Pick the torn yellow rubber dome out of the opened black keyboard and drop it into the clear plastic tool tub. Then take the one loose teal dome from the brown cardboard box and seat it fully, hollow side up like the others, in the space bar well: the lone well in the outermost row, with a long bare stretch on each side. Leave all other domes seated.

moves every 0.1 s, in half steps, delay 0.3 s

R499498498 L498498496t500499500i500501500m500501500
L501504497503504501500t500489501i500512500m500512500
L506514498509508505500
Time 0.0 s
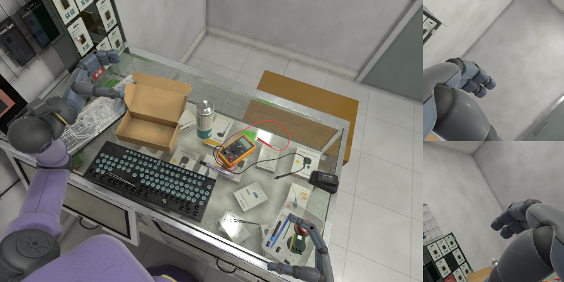C560 R537632266414512550543463583082t517489604i526592607m507592607e550698185 L447601346596501528527512405083t517511604i526408607m507408607e387674324

L510524498514514507500t500485501i500511500m500511500
L514530496517518510500t500487500i500511500m500511500
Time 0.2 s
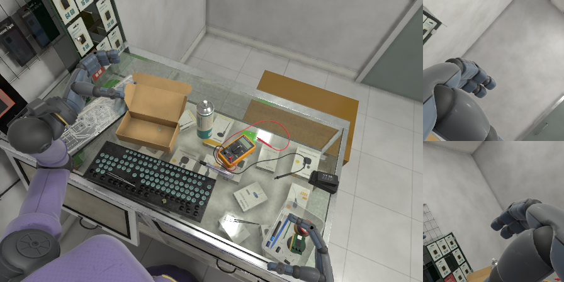C560 R537632266414512550543464583082t517489604i526592607m507592607e550698185 L447601346596501527527512404083t517510604i526409607m507409607e387674324

L516536498520520511500t500487500i500512500m500512500
L518542497521522513500t500487500i500512500m500512500
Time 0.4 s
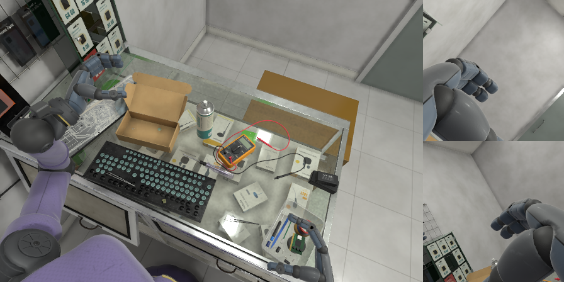C560 R537632266414512550543464583082t517489604i526592607m507592607e550698185 L448603346597502525524515404071t517503605i526417607m507417607e387676323

L518544497523522514500t500488500i500512500m500512500
L518544497525524513500t500490500i500512500m500512500
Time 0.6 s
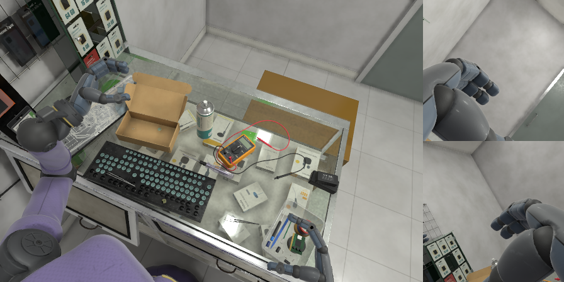C560 R537632266414512550543464583082t517489604i526592607m507592607e550698185 L450608346598505517515523404054t517494606i526424607m507424607e387681320

L518546497525524513500t500491500i500513500m500513500
L518546497523524514500t500491500i500512500m500512500
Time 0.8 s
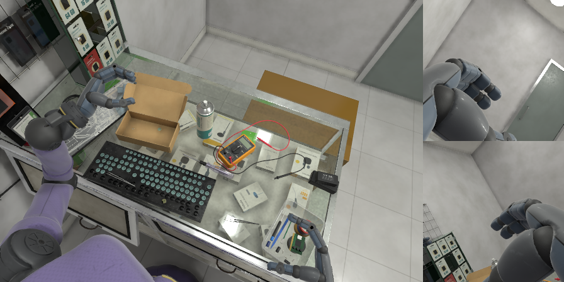C560 R537632266414512550543464583082t517489604i526592607m507592607e550698185 L452611346599508511509529405043t517488606i526430607m507430607e386687315

L518548497524524516500t500492500i500506500m500506500
L518548497526526515500t500497500i500504500m500504500
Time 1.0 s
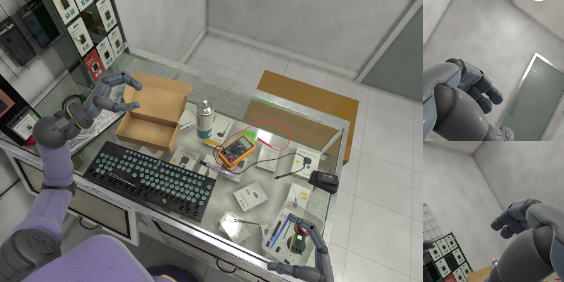C560 R537632266414512550543464583082t517489604i526592607m507592607e550698185 L454618345599513502496540409026t517481606i526439607m507439607e385691311

L519546494526526515500t500498500
L517546493525524513500t500497499i500504499m500503499
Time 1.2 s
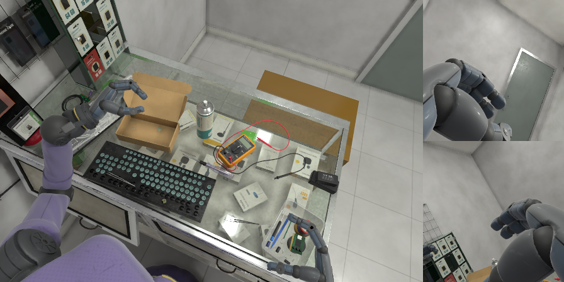C560 R537632266414512550543464583082t517489604i526592607m507592607e550698185 L456622345598517496488546412017t517477606i526444607m507444607e382693308

L515546489525524513500t500499500i500501500m500501500
L512546488526524515500t500498500
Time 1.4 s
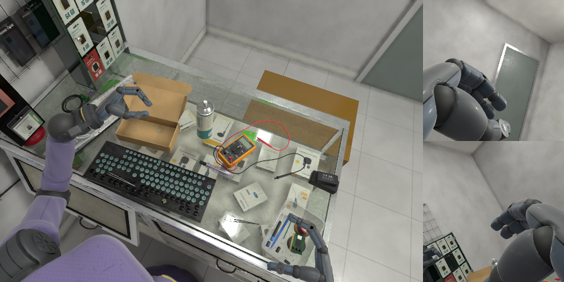C560 R537632266414512550543463583082t517489604i526592607m507592607e550698185 L458629345596525487475554420010t517473606i526447607m507447607e380694306

L512546488526524515500i500499500m500499500
L512546486526526515500
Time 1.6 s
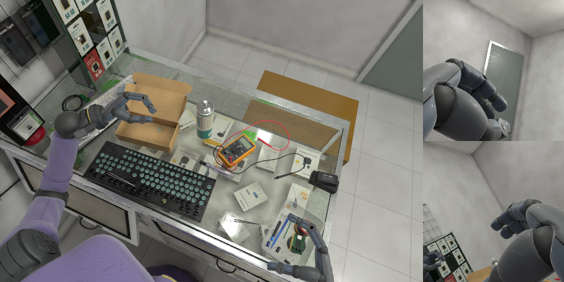C560 R537632266414512550543464583082t517489604i526592607m507592607e550698185 L460635344593532481465560428007t517472605i526449607m507449607e379694305

L509546485526526515500
L508546484526524515500
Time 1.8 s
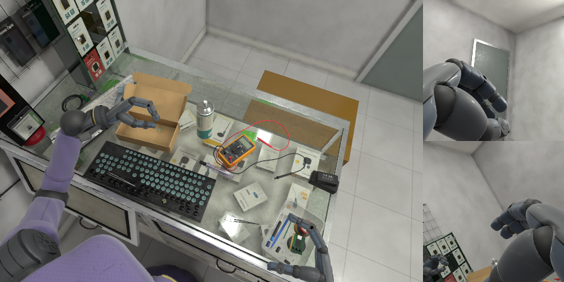C560 R537632266414512550543464583082t517489604i526592607m507592607e550698185 L461639343590537477458563435007t517472606i526449607m507449607e379695305

L505546481526524515500
L504546479526524515500
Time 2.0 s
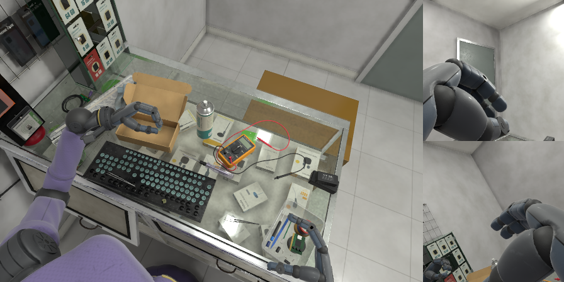C560 R537632266414512550543464583082t517489604i526592607m507592607e550698185 L463646341584546472446566448007t517471606i526449607m507449607e379695305

L504546479524524516500
L503546477524524516500
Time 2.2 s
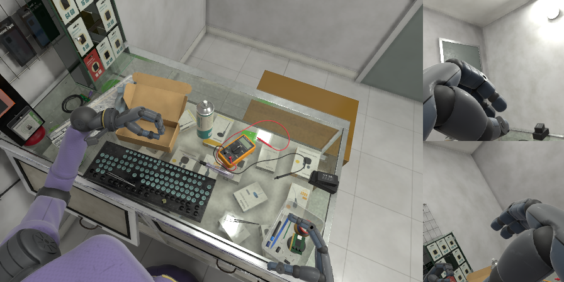C560 R537632266414512550543464583082t517489604i526592607m507592607e550698185 L464651340579553469438568459007t517471606i526448606m507448606e380695305

L500546474525526513500
L500546474525524513500
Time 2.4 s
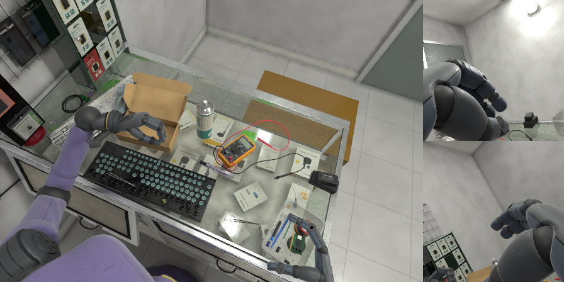C560 R537632266414512550543464583082t517489604i526592607m507592607e550698185 L464657338573561468431567472007t517471606i526448606m507448606e380695306

L499546472524524516500
L498546470524524516500
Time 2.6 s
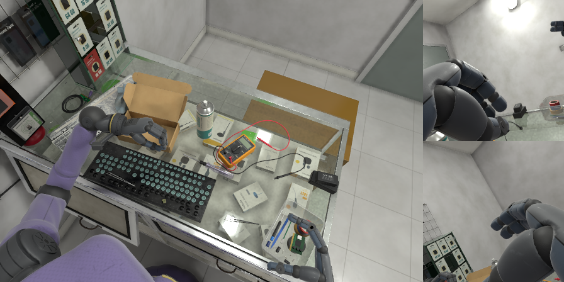C560 R537632266414512550543464583082t517489604i526592607m507592607e550698185 L464662335566568467426565484007t517471606i526448606m507448606e380694306

L498546470526524515500
L498548468526524515500
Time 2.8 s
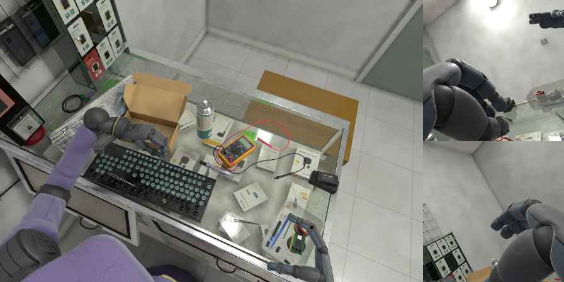C560 R537632266414512550543464583082t517489604i526592607m507592607e550698185 L464668333559574468421562497007t517471606i526448606m507448606e380694306

L497546471523524514500
L497542473521522513500
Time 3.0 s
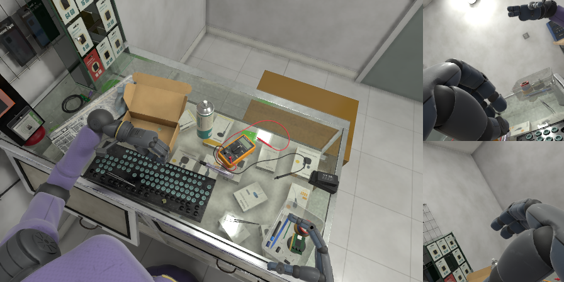C560 R537632266414512550543464583082t517489604i526592607m507592607e550698185 L464673330552580470418557510007t517471606i526448606m507448606e380693307

L498538475520520511500
L497534477518518512500
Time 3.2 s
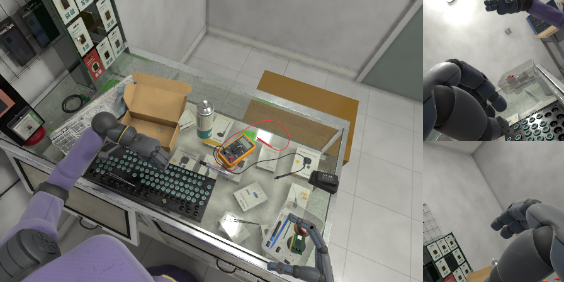C560 R537632266414512550543464583082t517489604i526592607m507592607e550698185 L463679327545585473417551522007t517471606i526448606m507448606e379693307

L498528479515516509500
L498522484514512507500
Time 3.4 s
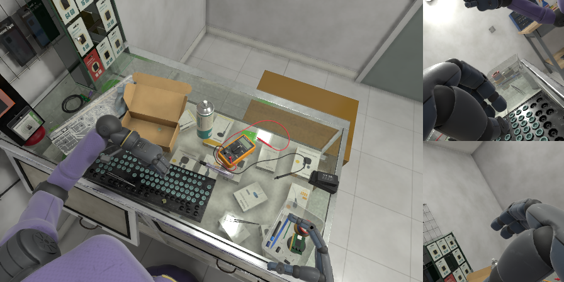C560 R537632266414512550543464583082t517489604i526592607m507592607e550698185 L463684324538589476417544533007t517471606i526448606m507448606e379692307

L498512490509508505500
L500504494
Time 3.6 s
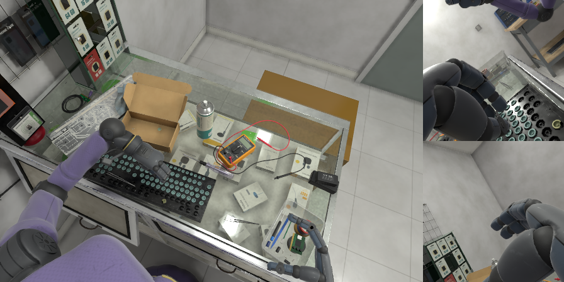C560 R537632266414512550543464583082t517489604i526592607m507592607e550698185 L463688322533592480417539541007t517471606i526448606m507448606e379692308

hold
hold
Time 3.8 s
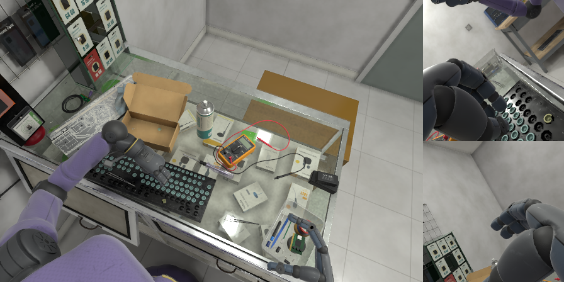C560 R537632266414512550543464583082t517489604i526592607m507592607e550698185 L463690321531593482418536545007t517471606i526448606m507448606e378692308

hold
hold
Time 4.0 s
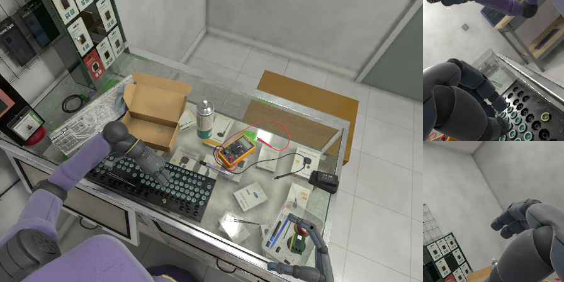C560 R537632266414512550543464583082t517489604i526592607m507592607e550698185 L463691320529594483418534547007t517471606i526448606m507448606e378691308

hold
L498494496
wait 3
L501502491506500504500
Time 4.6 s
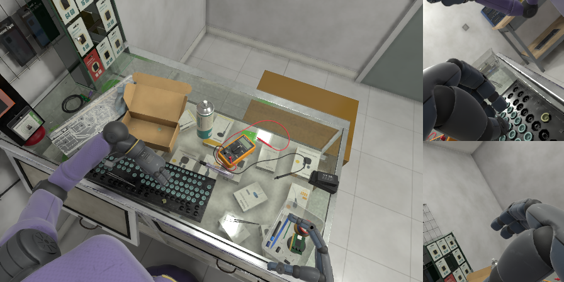C560 R537632266414512550543464583082t517489604i526592607m507592607e550698185 L463690320529594483418534547007t517471606i526448606m507448606e378691308

L502506484513500510500
L504508479516500513500
